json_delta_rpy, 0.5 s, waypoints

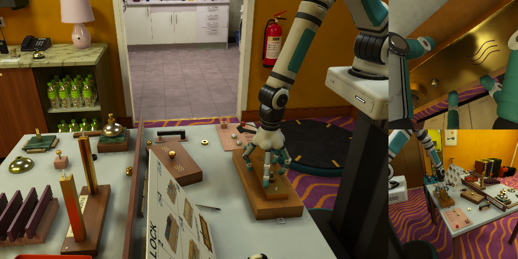R 483 182 64, 0 1 -100, -100 -1 0, 87, tips 0 -51 146, 110 -36 131, 31 42 146, -30 42 147, -111 -36 131. Base. Camera 808 1014 662, -9 -88 -47, -99 11 -1

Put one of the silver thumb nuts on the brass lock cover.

{"arm": {"position": {"x": -0.3, "y": 0.2, "z": 55.8}, "rotation": {"roll": 0.1, "pitch": 0.2, "yaw": 0.1}, "thumb": {"thumb_x": 0.0, "thumb_y": 0.2, "thumb_z": 0.0}, "index": {"index_x": 3.5, "index_y": -0.3, "index_z": -3.2}, "middle": {"middle_x": -0.2, "middle_y": -0.1, "middle_z": 0.0}, "ring": {"ring_x": 0.1, "ring_y": 0.2, "ring_z": 0.0}, "little": {"little_x": -1.8, "little_y": -1.3, "little_z": -1.8}}, "base": {"forward": -0.1, "left": -0.2, "turn_left": 0.0}}
